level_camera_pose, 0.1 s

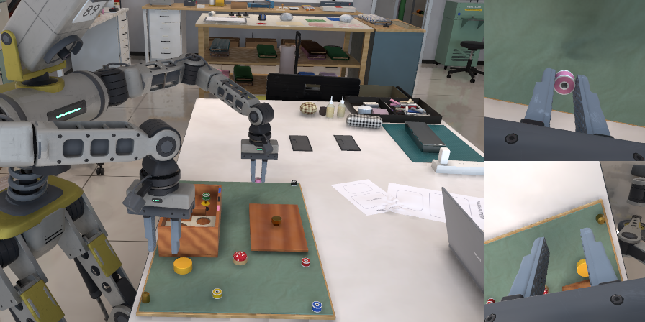R -131 490 705, 0 100 0, -99 0 13, 34. L 69 628 1278, 1 100 0, -100 1 -1, 20. Base. Camera 693, 1 41 91, 100 -3 0
R467622426500600500401500513034 L517657569501600500400501499020 B500500500

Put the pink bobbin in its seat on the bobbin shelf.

R467623426500600500401500513034 L508653562500600500400500499015
